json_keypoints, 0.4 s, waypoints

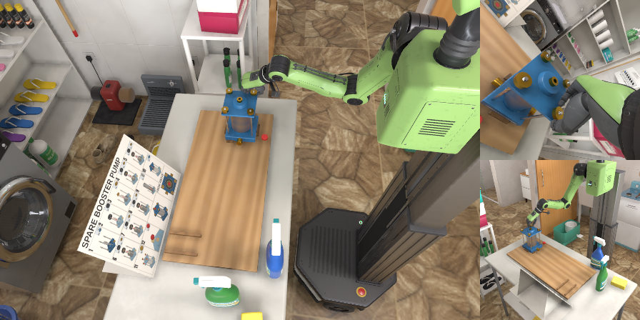R 521 -327 208, 0 -37 -93, 100 -1 0, 20, tips 15 23 124, 15 71 125, 7 44 74, -10 40 66. Base. Camera 340 591 1169, 15 -52 -84, -98 -18 -7
{"arm": {"points": [521.5, -283.2, 319.3, 501.4, -327.1, 207.7, 540.9, -327.3, 207.7], "thumb": [15.1, 22.9, 124.0], "index": [15.1, 71.3, 125.3], "middle": [6.7, 43.5, 73.9], "ring": [-9.8, 40.1, 65.7]}, "base": [0.0, 0.0, 0.000]}

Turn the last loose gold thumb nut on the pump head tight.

{"arm": {"points": [521.6, -282.6, 319.0, 507.3, -327.4, 207.7, 536.2, -327.3, 207.7], "thumb": [15.1, 31.9, 124.0], "index": [15.6, 61.8, 125.3], "middle": [6.7, 43.6, 74.1], "ring": [-9.8, 40.4, 65.7]}, "base": [0.1, 0.0, 0.000]}
